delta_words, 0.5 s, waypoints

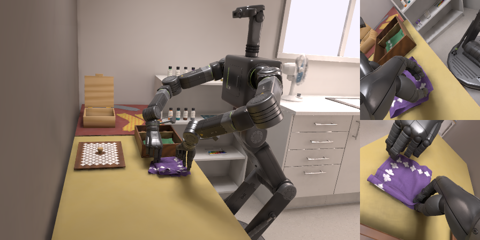R -67 567 1248, 0 100 0, 25 0 -97, 0, tips 13 38 126, 23 49 125, 5 51 126, -10 43 56, -22 42 51. L 75 554 1185, 0 100 0, 19 0 -98, 26, tips 15 -26 125, 24 -67 125, 6 -68 125, -10 -40 66, -21 -39 60. Base. Camera 587, 2 28 96, 100 -7 0

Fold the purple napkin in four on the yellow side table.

R right 0t504523491i497489496m500492496r500500500l501499501 L right 1 down 21 open 1t500501500i500499500m501499500r500500500l500500500 B500500500
